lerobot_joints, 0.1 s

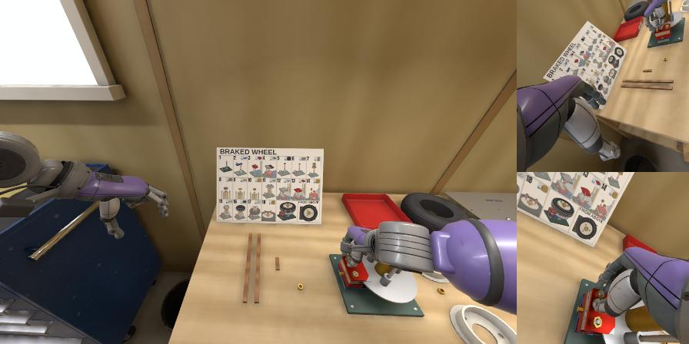R joints 102 68 -105 129 35 -70 89, 438 -245 914, -4 1 -100, 97 -23 -4, 16, tips 15 31 124, 24 62 126, 6 62 125, -10 41 66. L joints 64 81 -32 121 95 -66 -10, 422 270 1067, 0 0 -100, -70 71 0, 75, tips 15 -2 125, 24 -92 126, 7 -92 126, -10 -40 66. Torso joints 465. Base. Head 1 33. Camera 160 2 1373, 84 2 -54, 2 -100 0
{"right_j1.pos": 102.4, "right_j2.pos": 67.9, "right_j3.pos": -105.1, "right_j4.pos": 128.6, "right_j5.pos": 35.4, "right_j6.pos": -69.6, "right_j7.pos": 89.0, "right_grip.pos": 17, "right_thumb_x.pos": 14.8, "right_thumb_y.pos": 31.1, "right_thumb_z.pos": 124.1, "right_index_x.pos": 23.5, "right_index_y.pos": 61.8, "right_index_z.pos": 125.9, "right_middle_x.pos": 6.1, "right_middle_y.pos": 62.3, "right_middle_z.pos": 125.3, "right_ring_x.pos": -9.8, "right_ring_y.pos": 40.6, "right_ring_z.pos": 65.7, "left_j1.pos": 63.5, "left_j2.pos": 80.9, "left_j3.pos": -31.6, "left_j4.pos": 120.9, "left_j5.pos": 95.4, "left_j6.pos": -65.7, "left_j7.pos": -9.7, "left_grip.pos": 78, "left_thumb_x.pos": 15.4, "left_thumb_y.pos": -2.1, "left_thumb_z.pos": 124.5, "left_index_x.pos": 24.2, "left_index_y.pos": -91.7, "left_index_z.pos": 125.7, "left_middle_x.pos": 6.5, "left_middle_y.pos": -91.6, "left_middle_z.pos": 125.6, "left_ring_x.pos": -9.8, "left_ring_y.pos": -40.0, "left_ring_z.pos": 65.7, "t1.pos": 465.0, "forward.pos": 0.0, "left.pos": 0.0, "turn_left.pos": 0.0, "pan.pos": 1.1, "tilt.pos": 32.8}

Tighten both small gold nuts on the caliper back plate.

{"right_j1.pos": 102.4, "right_j2.pos": 67.9, "right_j3.pos": -105.1, "right_j4.pos": 128.5, "right_j5.pos": 35.4, "right_j6.pos": -69.6, "right_j7.pos": 89.1, "right_grip.pos": 8, "right_thumb_x.pos": 14.7, "right_thumb_y.pos": 34.2, "right_thumb_z.pos": 124.1, "right_index_x.pos": 23.5, "right_index_y.pos": 55.3, "right_index_z.pos": 124.8, "right_middle_x.pos": 6.1, "right_middle_y.pos": 57.3, "right_middle_z.pos": 125.3, "right_ring_x.pos": -9.8, "right_ring_y.pos": 40.6, "right_ring_z.pos": 65.8, "left_j1.pos": 63.5, "left_j2.pos": 80.9, "left_j3.pos": -31.6, "left_j4.pos": 120.9, "left_j5.pos": 95.4, "left_j6.pos": -65.7, "left_j7.pos": -9.7, "left_grip.pos": 77, "left_thumb_x.pos": 15.4, "left_thumb_y.pos": -2.1, "left_thumb_z.pos": 124.5, "left_index_x.pos": 24.2, "left_index_y.pos": -91.8, "left_index_z.pos": 125.7, "left_middle_x.pos": 6.5, "left_middle_y.pos": -91.8, "left_middle_z.pos": 125.6, "left_ring_x.pos": -9.8, "left_ring_y.pos": -40.1, "left_ring_z.pos": 65.1, "t1.pos": 465.0, "forward.pos": -0.1, "left.pos": -0.1, "turn_left.pos": 0.0, "pan.pos": 1.3, "tilt.pos": 32.7}
